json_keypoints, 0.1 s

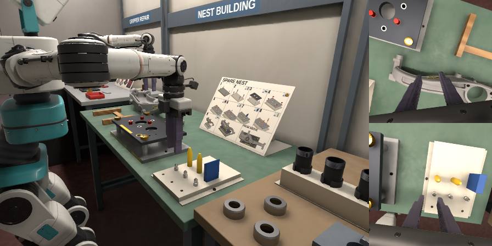R 424 -383 82, 0 1 -100, 6 -100 -1, 34. L 581 202 179, 0 0 -100, -48 88 0, 44. Base. Camera 98 -1013 384, 48 83 -30, 87 -50 0
{"right": {"points": [424.6, -383.5, 202.0, 422.3, -356.1, 82.2, 425.6, -409.6, 81.9]}, "left": {"points": [580.5, 201.9, 299.3, 565.5, 230.0, 179.2, 595.9, 173.7, 179.4]}, "base": [0.0, 0.0, 0.000]}

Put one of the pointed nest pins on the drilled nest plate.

{"right": {"points": [425.1, -394.9, 163.0, 423.4, -368.2, 43.0, 426.6, -421.7, 43.1]}, "left": {"points": [580.6, 202.1, 298.9, 565.6, 230.2, 178.8, 596.0, 173.9, 178.9]}, "base": [-0.1, 0.1, 0.000]}
